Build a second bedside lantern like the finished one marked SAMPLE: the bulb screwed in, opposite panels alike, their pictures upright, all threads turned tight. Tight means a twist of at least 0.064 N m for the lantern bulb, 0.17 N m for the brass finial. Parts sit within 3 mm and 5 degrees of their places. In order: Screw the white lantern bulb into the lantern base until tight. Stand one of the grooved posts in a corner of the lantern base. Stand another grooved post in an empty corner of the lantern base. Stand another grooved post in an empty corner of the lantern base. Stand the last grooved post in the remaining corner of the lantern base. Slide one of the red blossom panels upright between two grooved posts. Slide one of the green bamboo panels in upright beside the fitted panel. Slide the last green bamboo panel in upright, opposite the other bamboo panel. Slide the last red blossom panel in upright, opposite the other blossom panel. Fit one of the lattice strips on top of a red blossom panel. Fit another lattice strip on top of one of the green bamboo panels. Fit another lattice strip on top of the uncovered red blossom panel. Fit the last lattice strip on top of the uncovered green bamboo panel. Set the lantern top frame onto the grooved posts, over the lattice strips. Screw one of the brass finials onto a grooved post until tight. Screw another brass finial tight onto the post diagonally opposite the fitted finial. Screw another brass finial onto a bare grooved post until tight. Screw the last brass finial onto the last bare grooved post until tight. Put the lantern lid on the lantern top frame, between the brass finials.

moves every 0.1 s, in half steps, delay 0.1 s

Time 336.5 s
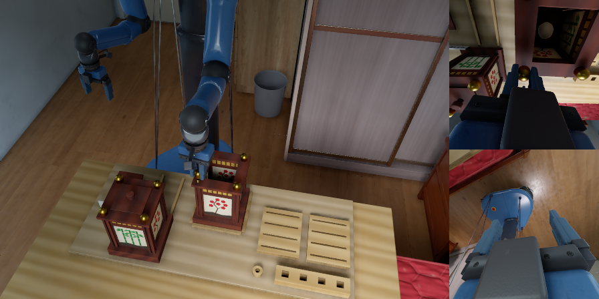C546 R378744558500600500409500540094e412703628 L480733444500600500593500464023e494694521

L498506496
L500508500
L501508502
L501506502
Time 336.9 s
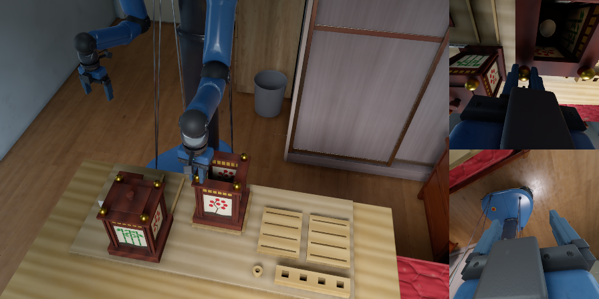C546 R378745558500600500409500540094e412703628 L480735443499600500594501465023e494693520

L500506500
L499508498
L500508500
L500504500
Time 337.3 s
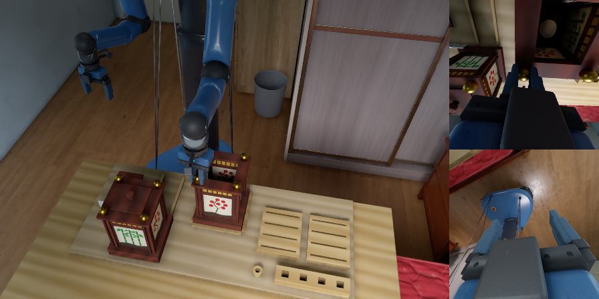C546 R378745558500600500409500540094e412703628 L480737443499600500594501465023e494693520

hold
hold
L500502500500538500500
L500502500500576500500
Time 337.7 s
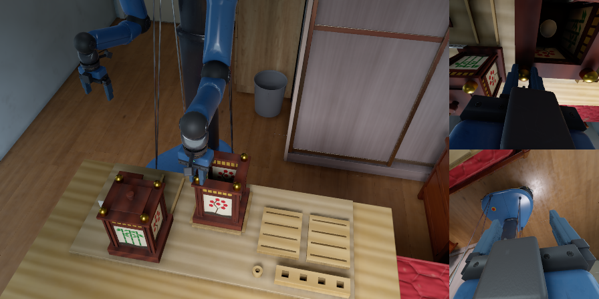C546 R378745558500600500409500540094e412703628 L480737443499600500592501461023e494693520

L500502500500598500500
L500502500500612500500
L500502500500616500500
L500502500500616500500
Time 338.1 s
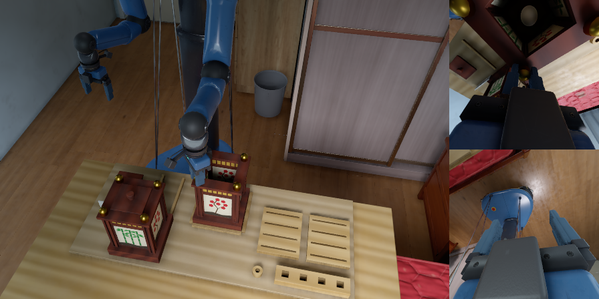C546 R378745558500600500409500540094e412703628 L480737443500600500538500408023e494693520

L500502500498618501500
L500502500498618501500
L500502500500616500500
L500502500500616500500
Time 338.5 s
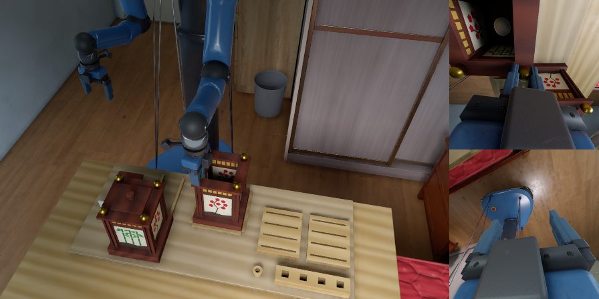C546 R378745558500600500409500540094e412703628 L480737443500600500452500412023e494693521

L500502500501618502500
L500502500501616502500
L500502500501616502500
L498502501500618500500
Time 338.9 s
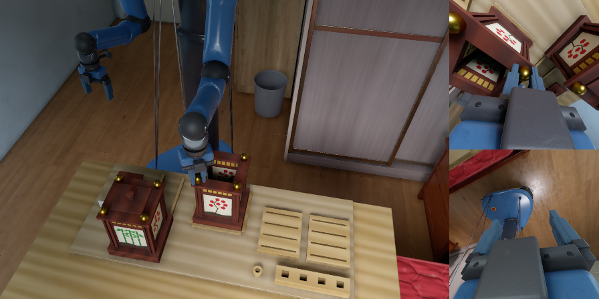C546 R378745558500600500409500540094e412703628 L480737443500600500402500482023e494693520

L499502503499618503500
L501502502501616502500
L500502500501616502500
L500502500501616502500
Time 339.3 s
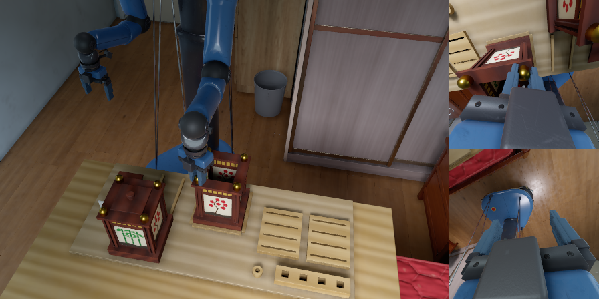C546 R378745558500600500409500540094e412703628 L480737443500600500425500566023e494693521

L498502501500616500500
L498502501500616500500
L500502500501616502500
L501502502501616502500
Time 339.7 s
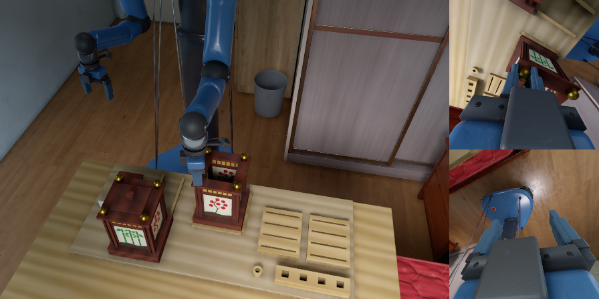C546 R378745558500600500409500540094e412703628 L480737443500600500504500600023e494693521

L501502502500616500500
L500502500500616500500
L500502500500616500500
L500500500500612500500
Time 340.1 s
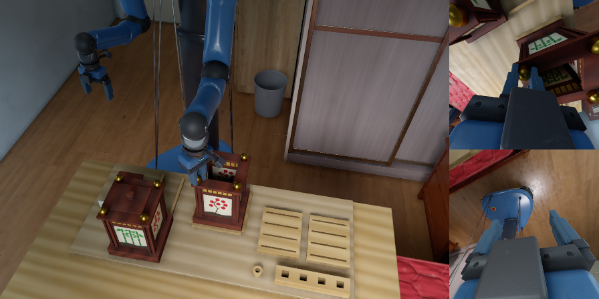C546 R378745558500600500409500540094e412703628 L480737443500600500580500559023e494693521

L500500500500588500500
L500500500500560500500
L500500500500532500500
hold
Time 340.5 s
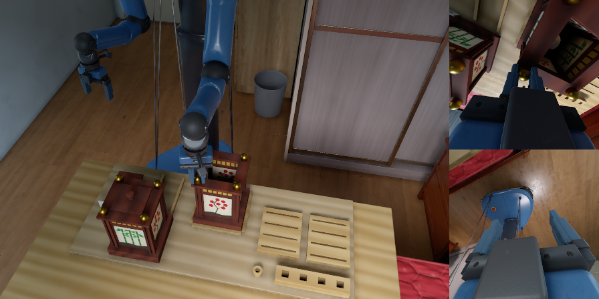C546 R378745558500600500409500540094e412703628 L480737443500600500600500505023e494693521

hold
L500502500500500500510
L500502500500500500508
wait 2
L500500500
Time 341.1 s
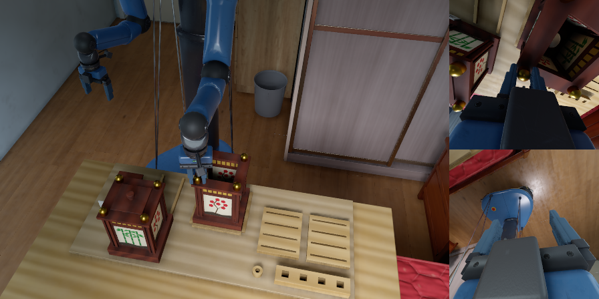C546 R378745558500600500409500540094e412703628 L480738443500600500600500503033e494693521

hold
L501498502500494500500
L501498502500462500500
L500498500500426500500
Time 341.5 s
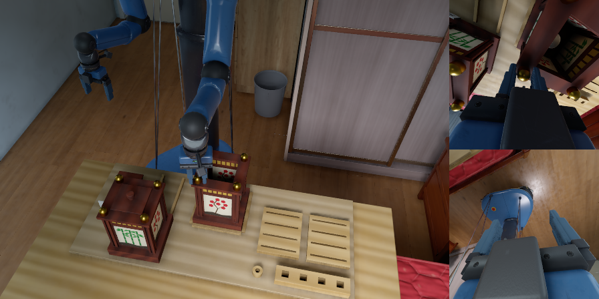C546 R378745558500600500409500540094e412703628 L480738443500600500600500509031e494693521

L500498500500404500500
L500498500500390500500
L500498500502384499500
L500496500502386499500
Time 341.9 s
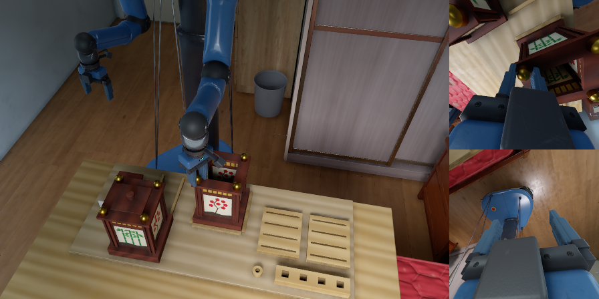C546 R378745558500600500409500540094e412703628 L480737443500600500566500575031e494694521

L500496500500384500500
L500498500500384500500
L500498500500384500500
L500496500500384500500
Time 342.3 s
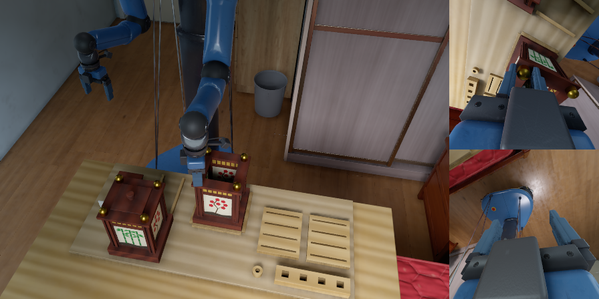C546 R378745558500600500409500540094e412703628 L480737443499600500483500598031e494693520

L500498500500384500500
L500498500502384499500
L500498500502384499500
L500498500500386500500
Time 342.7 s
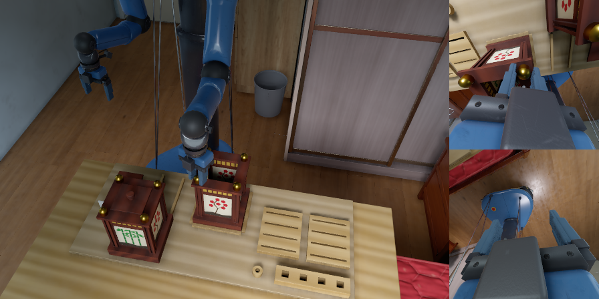C546 R378745558500600500409500540094e412703628 L480736443500600500412499548031e494693520

L500500500500386500500
L500500500500384500500
L500498500500384500500
L501500502500384500500
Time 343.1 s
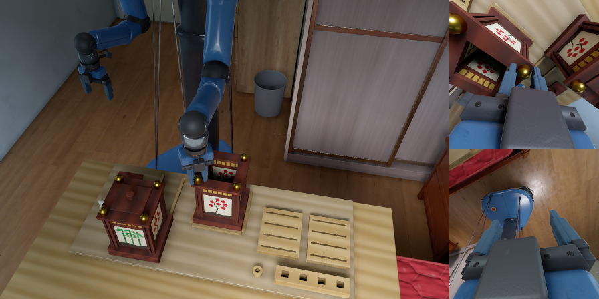C546 R378745558500600500409500540094e412703628 L480736443500600500407500462031e494693520

L501500502500384500500
L500500500500384500500
L500500500500384500500
L500498500500386500500
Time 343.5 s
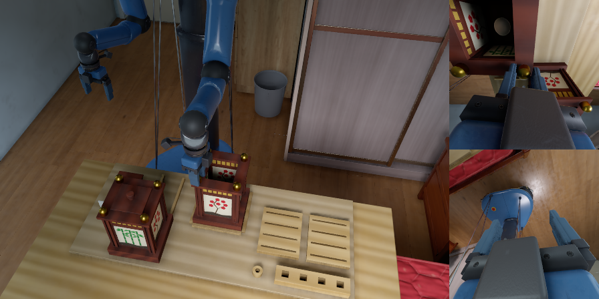C546 R378745558500600500409500540094e412703628 L480736443500600500472500404031e494693520

L500498500500384500500
L500500500500384500500
L500500500500384500500
L500500500502388499500
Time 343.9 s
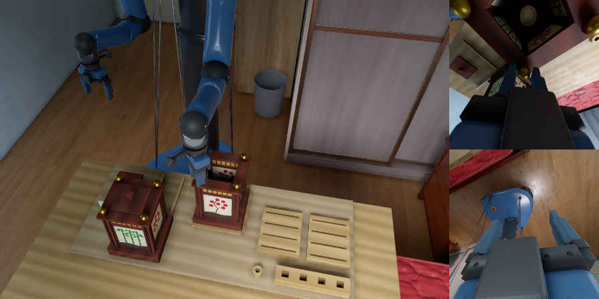C546 R378745558500600500409500540094e412703628 L480736443500600500557500418031e494693520

L500500500500412500500
L500498500500440500469
L499498503500468500500
hold
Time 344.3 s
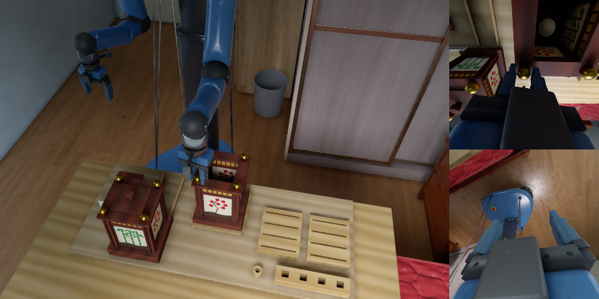C546 R378745558500600500409500540094e412703628 L480736443500600500593500464031e494693520

L500500500
hold
hold
L500500500500506500500
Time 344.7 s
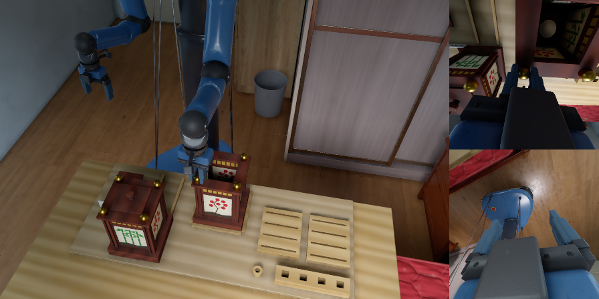C546 R378745558500600500409500540094e412703628 L480736443500600500594500465024e494693520

L500502500500540500500
L500504500500576500500
L500506500500600500500
L500508500500612500500
